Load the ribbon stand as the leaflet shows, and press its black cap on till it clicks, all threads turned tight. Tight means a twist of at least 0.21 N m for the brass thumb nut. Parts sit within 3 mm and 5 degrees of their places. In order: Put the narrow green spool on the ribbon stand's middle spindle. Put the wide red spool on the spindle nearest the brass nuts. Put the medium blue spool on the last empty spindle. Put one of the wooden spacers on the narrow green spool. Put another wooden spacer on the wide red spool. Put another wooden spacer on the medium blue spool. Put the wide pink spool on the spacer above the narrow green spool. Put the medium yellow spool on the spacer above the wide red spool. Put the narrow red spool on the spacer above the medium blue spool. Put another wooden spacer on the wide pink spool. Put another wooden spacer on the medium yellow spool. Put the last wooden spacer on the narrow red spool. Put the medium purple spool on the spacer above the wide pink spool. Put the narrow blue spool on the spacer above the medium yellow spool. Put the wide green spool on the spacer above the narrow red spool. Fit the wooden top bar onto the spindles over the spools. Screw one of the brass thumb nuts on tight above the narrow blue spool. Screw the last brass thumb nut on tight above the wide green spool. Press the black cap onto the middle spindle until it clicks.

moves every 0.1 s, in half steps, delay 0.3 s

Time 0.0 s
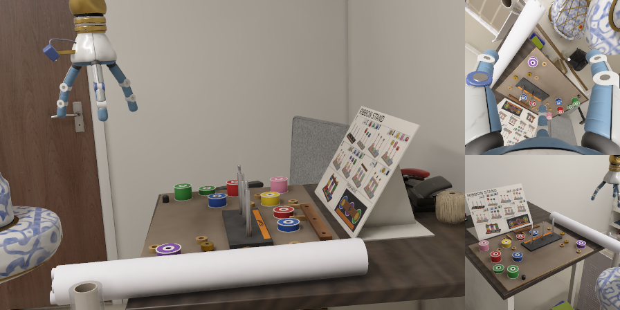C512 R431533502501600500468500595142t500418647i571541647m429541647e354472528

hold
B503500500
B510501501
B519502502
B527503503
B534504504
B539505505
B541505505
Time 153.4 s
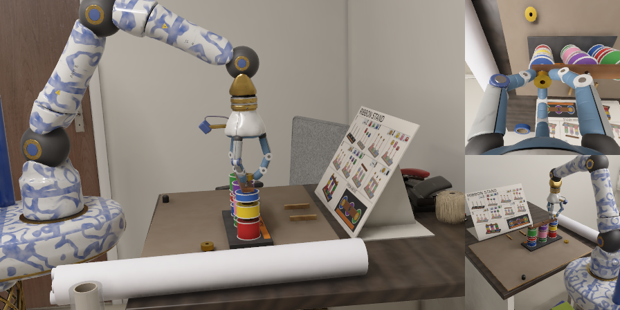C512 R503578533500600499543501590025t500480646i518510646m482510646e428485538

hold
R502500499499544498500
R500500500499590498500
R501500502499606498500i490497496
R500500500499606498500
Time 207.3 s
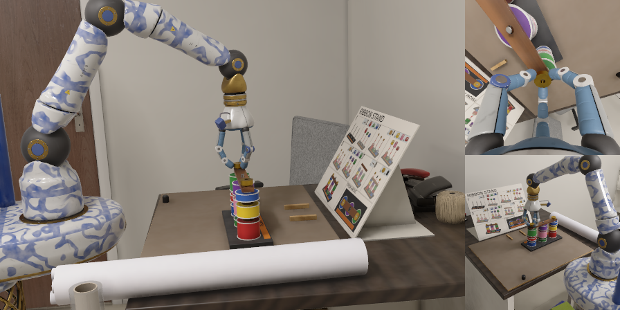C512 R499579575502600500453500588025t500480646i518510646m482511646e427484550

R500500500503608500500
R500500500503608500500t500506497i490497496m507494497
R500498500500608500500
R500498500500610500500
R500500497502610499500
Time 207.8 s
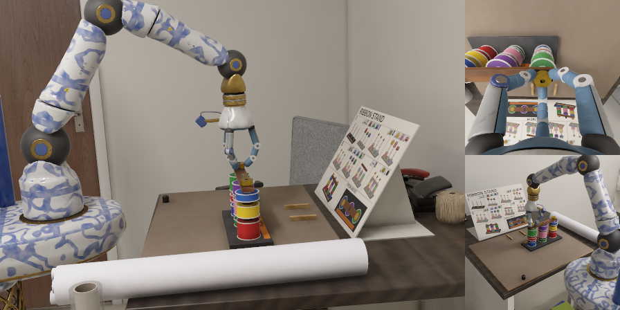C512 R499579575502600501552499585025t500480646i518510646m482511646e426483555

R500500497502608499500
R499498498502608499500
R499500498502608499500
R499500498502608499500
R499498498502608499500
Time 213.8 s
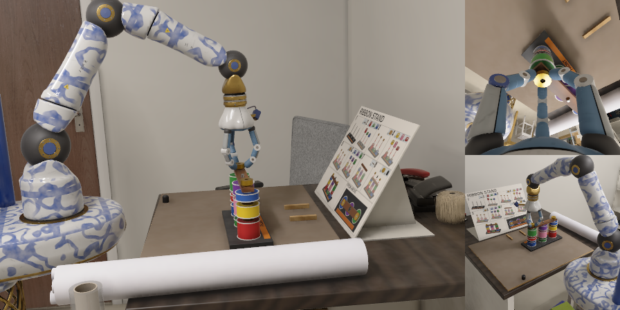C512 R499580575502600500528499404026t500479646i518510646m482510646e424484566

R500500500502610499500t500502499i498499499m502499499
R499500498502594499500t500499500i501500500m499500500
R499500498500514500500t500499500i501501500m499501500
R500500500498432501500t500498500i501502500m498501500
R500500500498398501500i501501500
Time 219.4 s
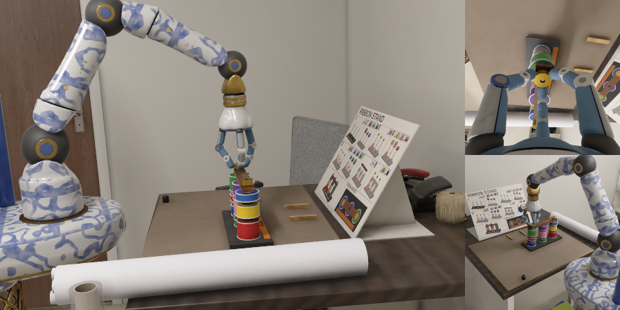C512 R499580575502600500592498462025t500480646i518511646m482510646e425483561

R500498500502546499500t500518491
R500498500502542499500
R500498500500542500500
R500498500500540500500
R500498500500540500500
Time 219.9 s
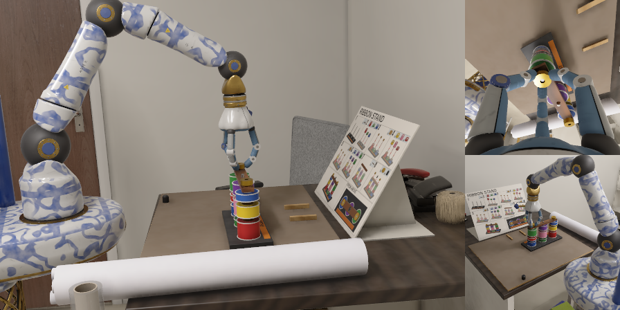C512 R499580575502600500559499420023t500481646i517510646m483509646e424484564

R500498500500542500500t500519490i477487486m523485485
R501498502502542499500t500522488i474486483m525484482
R500498500502542499500t500524486i471485480m528482479
R500498500500540500500t500525486i469484479m529480478
R501498502500540500500
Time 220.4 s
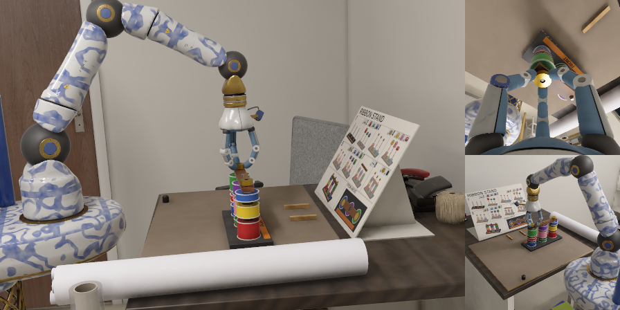C512 R499580575501600500523499403023t500481646i518509646m484510646e424484566

R501498502500542500500m527479479
R502498499502544499500
R503498500502540499500i467487478m525478479
R502498499500530500500
R500498500500520500500i467490479m525474478
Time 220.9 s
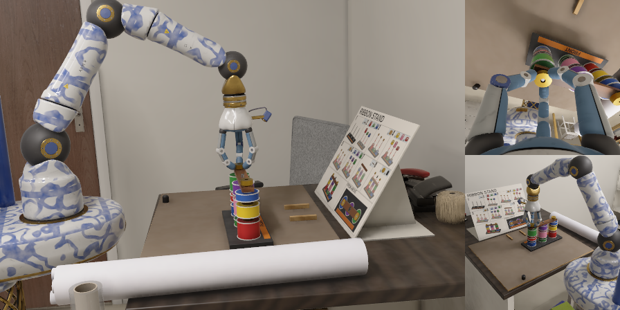C512 R499580575501600500480500402023t500481646i519507646m486512645e423484568

R500498500500516500500t501525486i466492479m524473478
R500498500500514500500t501525486i466493479m523471478
R498498501500514500500
R498498501500514500500t501525486i466495480m522469478
R500498500500514500500t501525486i465496479
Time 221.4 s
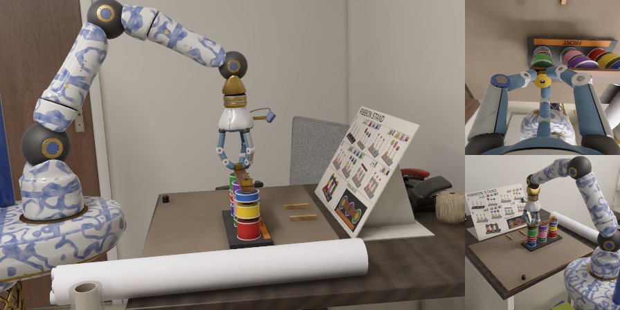C512 R499580575501600500458501409023t500481646i519504645m487515645e423485569

R500498500500516500500
R499498498500516500500t501524486i463497478m526474477
R499498498499516498500
R499498498499516498500
R500500500500498500500t501524486i463498478
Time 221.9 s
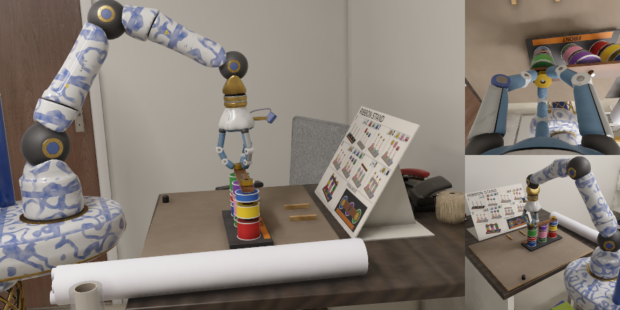C512 R499580576501600500448501415022t500482645i519504645m483509646e423485570

hold
Rt501524486i467491478
Rt501524486i469487479
hold
Rt501519490i476489485m522482484
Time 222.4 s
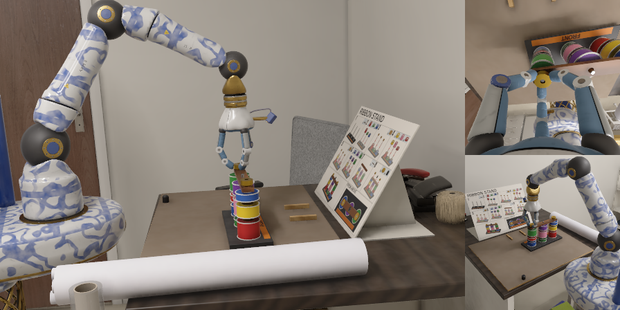C512 R499580575501600500445501416023t500481646i514513645m482508646e423485570

Rt500507497i491496496m508493496
Rt500499500i500501500m500500501
Rt500499500i500501500m499500500
R500500500t500498500i500501500m498500500
Ri501501499m498500499
Rt500495500i504503500m495503500
Rt500494500i507502500m495504500
Ri506500500m497504500
Ri504499501m499502500
R500496500
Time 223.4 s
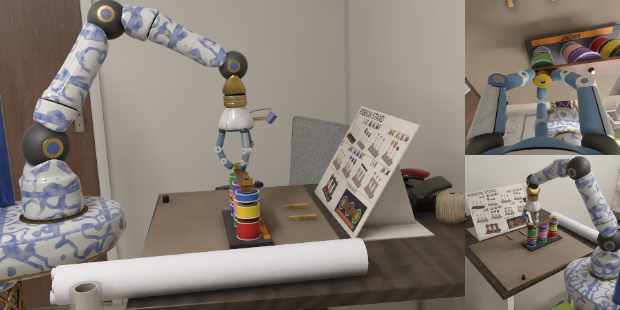C512 R499580575502600500444501417033t500476646i519515646m478511647e423485570

R498484501
R494472505t500501501i498498500m503499500
R476468518t500502499i496497498m505498498
R459470535500498500500t500511496i485491493m515492493
R441490551500492500500t500502499i497498499m503498499
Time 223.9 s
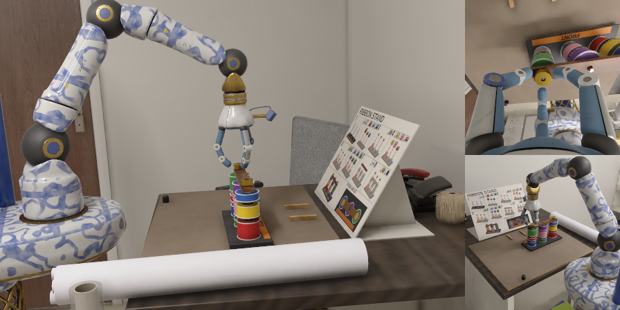C512 R499577576502600500444501417040t500473646i524515647m476514647e423485570

R429514559501486502500t500508498i490494496m510494496
R429528562500482503500t500496503i507504504m493504504
R431536561498478501500i506503503
R432540560501476502500
R431542558501476502500
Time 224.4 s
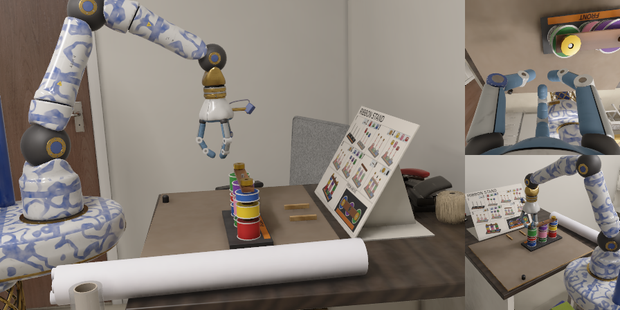C512 R482576590501600500452501412019t500480644i514508643m486508643e410479569

R431544558501474502500t500499500
R434544559501474502500
R435544557501476502500
R434544559501476502500
R434544556501476502500
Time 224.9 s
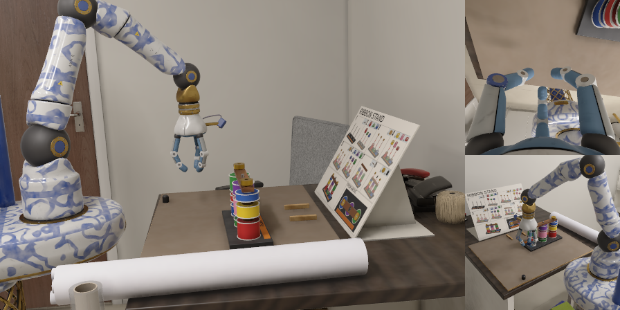C512 R465587605501600500472500404033t500475647i521512647m479512647e406478571

R438544553501478502500
R447538546501484502500
R459532535501490502500
R474524522
R486514511502498499500
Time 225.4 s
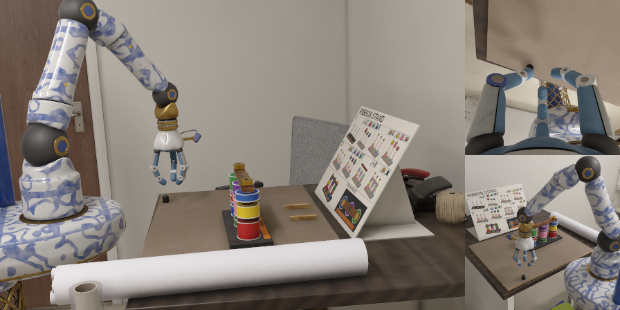C512 R447600620500600500494500400033t500475647i521512647m479512647e404480579

R494506505
hold
hold
hold
hold
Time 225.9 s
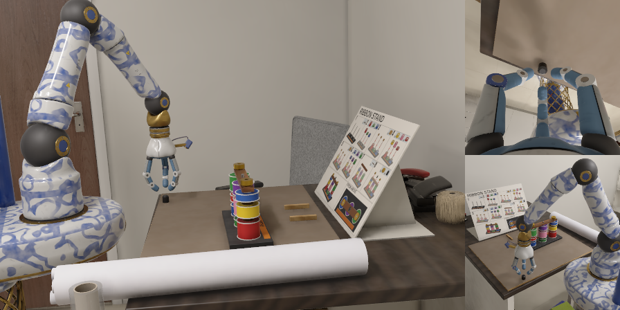C512 R442605625500600501498501400033t500475647i521512647m479512647e403482583

R501508502
R504518502
R503526500
R500530500t500503500i498499500m502499500
R498526501t500502499i497498499m503498499
R500518500t500509497i489493495m511493495
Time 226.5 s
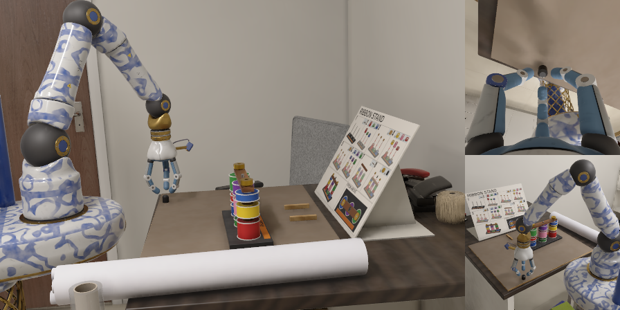C512 R442607625500600501497501400033t500475647i521512647m479512647e404483585

Rt500503500i497499500m503498500
R500502500t500506498i493496497m507496497
Rt500511495i486492492m514492492
Rt500519490i477487485m523487485
Ri479488487m521489487
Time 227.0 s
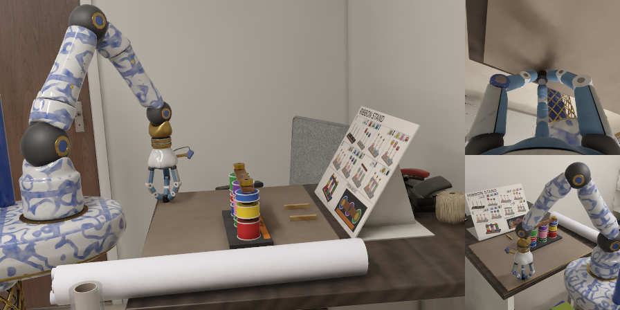C512 R442612625500600501498501400020t500481645i515509645m485508645e406486588

R502492496
R504478495t500516492
R515464479
R532454459501502502500
R546450441501506502500
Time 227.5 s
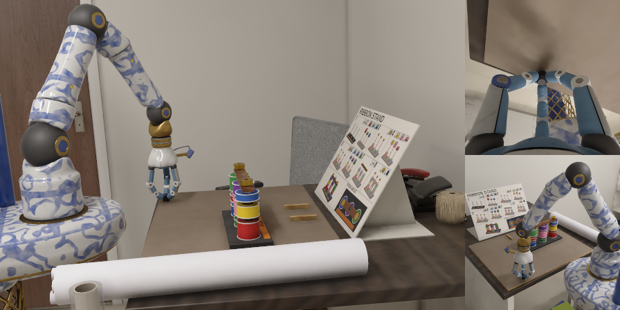C512 R442611625500600501498501400014t500484644i513507644m487507644e406485588

R552452432498512501500
R555454430497514500500
R559458429499514498500
R559460429500514500500
R559460429498514501500
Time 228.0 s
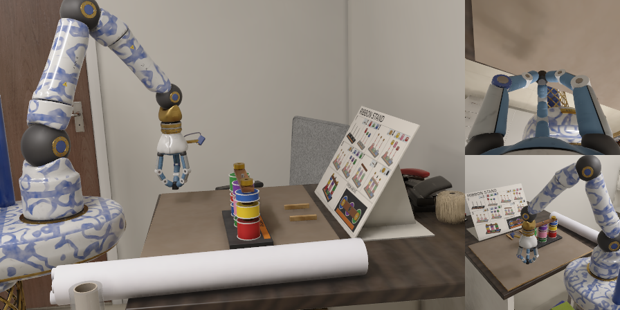C512 R453598611500600501491501400014t500484644i512507644m487507644e406480576

R561460428497514500500
R560462426499514498500
R558464427500514500500
R561464428500514500500
R563464427499516498500
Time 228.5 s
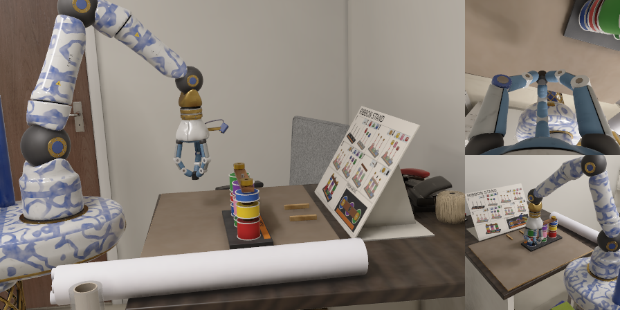C512 R470587591500600501478501402014t500484644i512507644m487507644e407478567

R560466426497516500500
R560468426498514501500
R561472428500514500500
R556478434499512498500
R547488443499508498500
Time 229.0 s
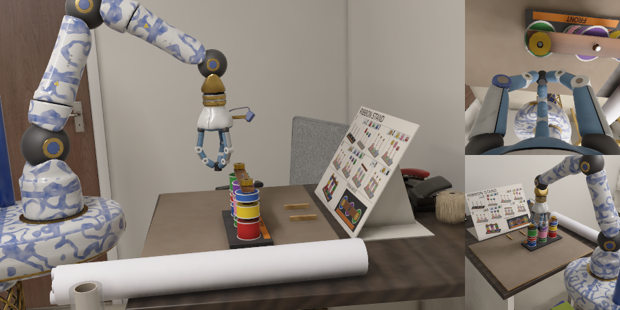C512 R487577570500600501464501407014t500484644i512507644m487507644e413479564

R535498460
R519506476
R507508490
hold
hold
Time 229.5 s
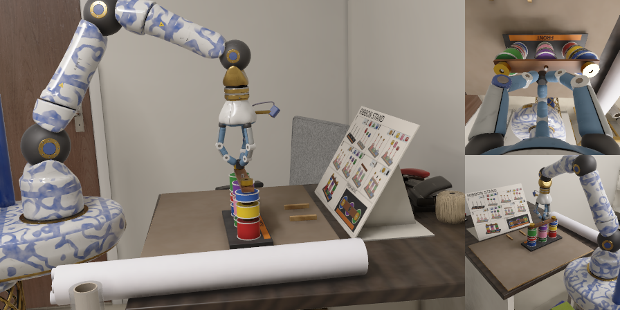C512 R500574554500600501457501410014t500484644i512507644m487507644e424483562

R500500500
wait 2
R502506499500502497500
R500512497502502496500
R500514497
R502512499
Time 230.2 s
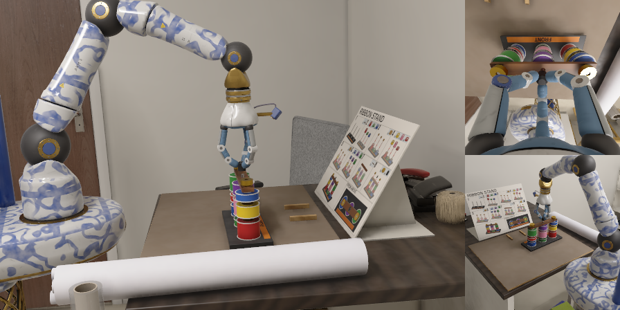C512 R501575554500600501457501410014t500484644i512507644m487507644e424484562

R500508500
hold
hold
hold
R500504500t500520488i475487482m523486483
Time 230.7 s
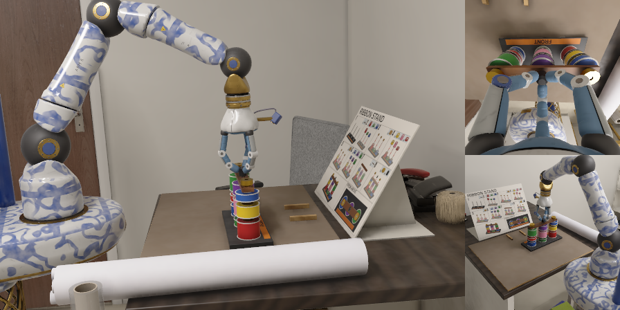C512 R501578554502600502456503410014t500484644i512507644m487507644e425484562

R500508500i474486481m524486483
R500508500t500521488m525486482
R500510500t500520488
R500514500
R500516500500500500500
